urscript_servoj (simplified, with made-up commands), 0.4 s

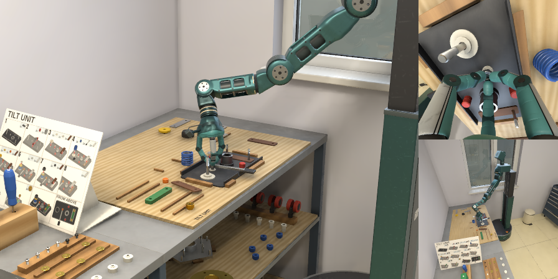R joints -27 41 40 40 -93 76, 466 284 831, -6 0 -100, 64 -77 -4, 9, tips 0 -13 151, 10 6 150, -11 7 152. Torso joints 739. Base. Camera -613 2077 1629, 49 -81 -33, -85 -52 0
servoj([-0.4780, 0.7093, 0.6942, 0.7059, -1.6271, 1.3286])
rq_move(240)
set_thumb([0.000, -0.013, 0.151])
set_index([0.010, 0.006, 0.150])
set_middle([-0.011, 0.007, 0.152])
set_torso([0.739])
set_base([0.000, 0.000, 0.0000])

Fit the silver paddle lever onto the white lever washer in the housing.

servoj([-0.4813, 0.7542, 0.6016, 0.6891, -1.6329, 1.2477])
rq_move(220)
set_thumb([0.000, 0.012, 0.135])
set_index([-0.018, -0.010, 0.126])
set_middle([0.020, -0.011, 0.125])
